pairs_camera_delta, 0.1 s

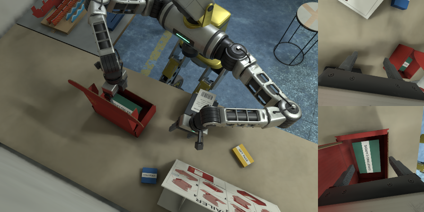R -174 -50 1008, -1 47 88, 44 -79 43, 100. L 89 108 969, -40 34 85, -89 -36 -27, 76. Base. Camera 990, -1 -43 -90

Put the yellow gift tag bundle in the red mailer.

R: position x=-20 y=-33 z=+13 rotation rx=-5.0 ry=-7.6 rz=-12.0 grip=-3 | L: position x=+49 y=+16 z=-7 rotation rx=-1.9 ry=+1.1 rz=-10.4 | base forward=+0 left=+0 turn_left=+0.0
